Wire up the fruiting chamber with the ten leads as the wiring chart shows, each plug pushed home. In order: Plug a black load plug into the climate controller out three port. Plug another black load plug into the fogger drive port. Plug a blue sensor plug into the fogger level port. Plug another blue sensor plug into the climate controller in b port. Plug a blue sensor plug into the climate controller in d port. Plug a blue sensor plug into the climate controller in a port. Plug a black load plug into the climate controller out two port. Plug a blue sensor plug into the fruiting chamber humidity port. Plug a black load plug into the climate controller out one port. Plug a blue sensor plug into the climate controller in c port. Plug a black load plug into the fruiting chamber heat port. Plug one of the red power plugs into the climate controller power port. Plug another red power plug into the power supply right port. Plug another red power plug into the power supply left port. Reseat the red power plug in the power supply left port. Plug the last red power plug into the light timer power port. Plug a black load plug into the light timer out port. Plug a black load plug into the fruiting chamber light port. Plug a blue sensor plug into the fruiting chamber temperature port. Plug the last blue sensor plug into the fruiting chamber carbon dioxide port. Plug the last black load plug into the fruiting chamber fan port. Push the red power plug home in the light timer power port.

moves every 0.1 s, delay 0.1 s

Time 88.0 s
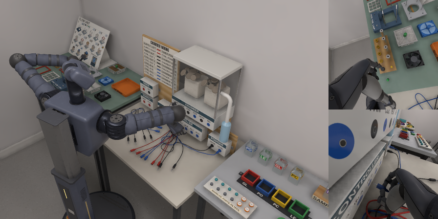C538 R524827608529591528570500428001t519536606i518558608m507546562r490544555l478542550e511740551 L357771664551585490575450456072t515512623i516394624m506456574r490460566l479461560e280702624

hold
R500500500
R502501501498498502500
R505502502497495504500
R506501503498496503500
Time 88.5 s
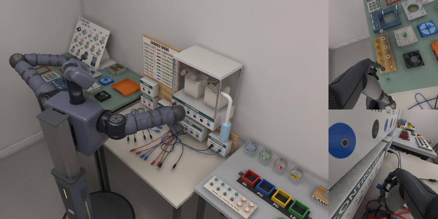C538 R524827608528592528571500429001t519536606i518558608m507546562r490544556l478542550e511739551 L357771664551585490575450456072t515512623i516394624m506456574r490460566l479461560e280702624

R504500503499499501500
R503499503
R502498503
R503497503501501499500
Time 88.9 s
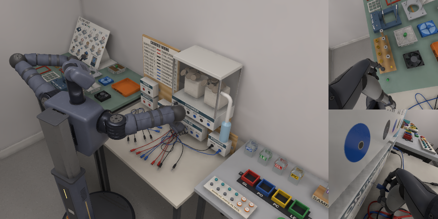C538 R526827609524593526573501431001t519536606i518558608m507546562r490544556l478542550e511739551 L357771664551585490575450456072t515512623i516394624m506456574r490460566l479461560e280702624

R503496503502501498500
R502497503502501498500t500514492i503485491m500499501
Rt501517489i504483488
Rt502520487i505480486
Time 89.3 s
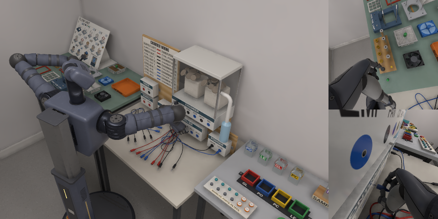C538 R527826610526592528572500430001t518536606i518559608m507545562r490544556l478542550e511739551 L357771664551585490575450456072t515512623i516394624m506456574r490460566l479461560e280702624

Rt503522485i505478483
R501499502t503525482i506475480
R502499504502501498500t504526480i507474478
R504499506504502496500
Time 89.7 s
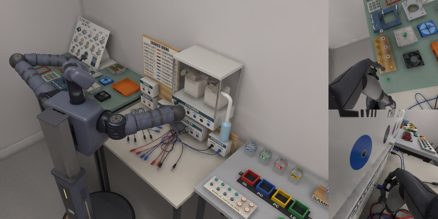C538 R527826610526592528572500430000t518537606i518559608m507545563r490544556l478542550e511739551 L357771664551585490575450456072t515512623i516394624m506456574r490460566l479461560e280702624

R505499508
R506499508502501498500
R507498509
R508498510
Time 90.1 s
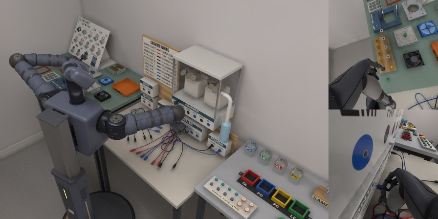C538 R528827611530590530570500428000t516537606i518559608m507545563r490544556l478542550e510740552 L357771664551585490574450456072t515512623i516394624m506456574r490460566l479461560e280702624

hold
R506498508
hold
hold
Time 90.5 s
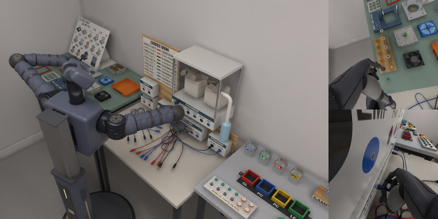C538 R529827613531590530570500428000t515538605i518559608m507545563r490544556l478542550e510740553 L357771664551585490574450456072t515512623i516394624m506456574r490460566l479461560e280702624

R502499502t503514492i503484491
R500500499500500500500t499500500i500499500
R499500499t500499500i500501500
R499499499t500497500i499503500
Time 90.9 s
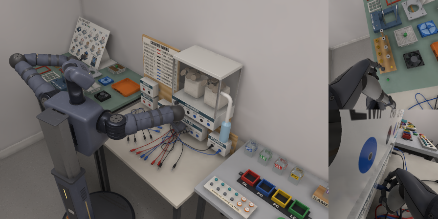C538 R529827612531590531570500428000t516537606i519559609m507545563r490544556l478542550e510740553 L357771664551585490575450456072t515512623i516394624m506456574r490460566l479461560e280702624

R495494496500501500500t500497499i499503499
R491488492500505500500t500495501i499504499m500499503r500499502l500499501
R485487486500513500500t501496500i500502499m500499506r500498505l501497503
R479489481500521500500t502495501i500503500r500499504l501499503
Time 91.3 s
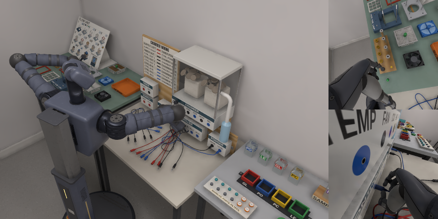C538 R527825611532590530568500427005t515534606i518563608m507545563r490544556l478542550e511739552 L357771664551585490575450456072t515512623i516394624m506456574r490460566l479461560e280702624

R476493479500527501500t501494500i499504500m500500506r500498506l501499506
R477497479500532501500m500500506r500500504l501499505e495506510
R478499480499535500500i500502500r500500502l500499502 L500500500
R479500481499535500500t500499500r500500502l500500502e495505509
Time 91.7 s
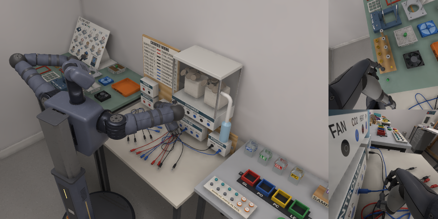C538 R519820603539590519541501409013t517527606i517567608m507544570r490541562l478540556e510740554 L357771664551585490575450456072t515512623i516394624m506456574r490460566l479461560e280702624

R480500482500534501500l500500502e497501506
R481500483500534501500e498497504
R482500484499535500500r500499501e499496501
R483500484500535500500r500499501e502501496
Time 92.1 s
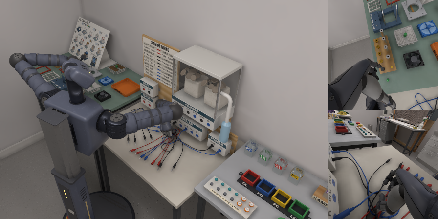C538 R510820594543590496490501401016t517526606i517568608m507544574r490541565l478539559e508741557 L357771664551585490575450456072t515512623i516394624m506456574r490460566l479461560e280701624

R484501484500534500500e505506490
R485501484500534501500e507506485
R485500485500534501500
R486499485500535501500
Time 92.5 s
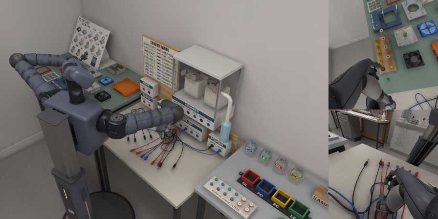C538 R501820585534590472436500423016t517526606i517568608m507544574r490540566l478539559e510742553 L357771664551585490575450456072t515512623i516394624m506456574r490460566l479461560e280701624

R487500485500534500500
R487500486500534500500
R487500486500534501500
R488500486500534501500
